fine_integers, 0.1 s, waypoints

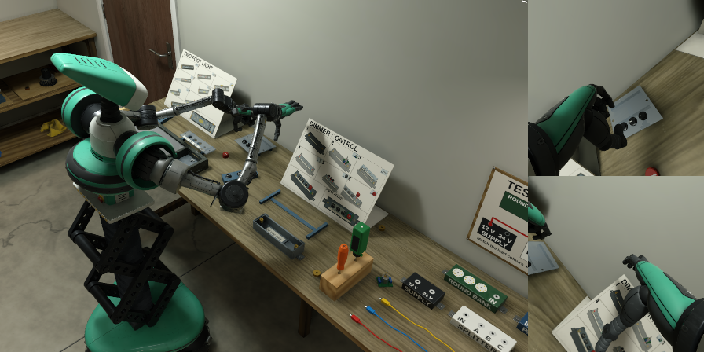R 597 -280 1162, 35 -3 -94, 88 35 32, 96, tips 15 -36 106, 21 129 107, 4 130 108, -13 131 104, -30 123 86. L 623 -8 1000, 8 -3 -100, -99 13 -8, 21, tips 16 -21 107, 17 -72 108, 6 -43 74, -10 -40 66, -21 -39 60. Base. Camera -596 -1443 2232, 53 57 -62, 74 -67 2
59669,-27995,116217,16210,23114,2546,9600,1503,-3645,10620,2109,12945,10681,394,13037,10821,-1264,13067,10415,-3024,12307,8579,62305,-822,99979,-20417,23375,-1193,2140,1645,-2145,10670,1697,-7228,10751,596,-4342,7446,-970,-4026,6627,-2121,-3892,5976,0,0,0

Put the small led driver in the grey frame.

59628,-27969,116270,16206,23118,2555,9600,1551,-3637,10585,2105,12938,10708,398,13023,10813,-1273,13020,10468,-3079,12472,8330,63807,-988,98581,-20602,23676,-96,2168,1640,-2095,10660,1648,-7246,10747,581,-4408,7368,-978,-4042,6570,-2133,-3885,5922,-20,-32,-1
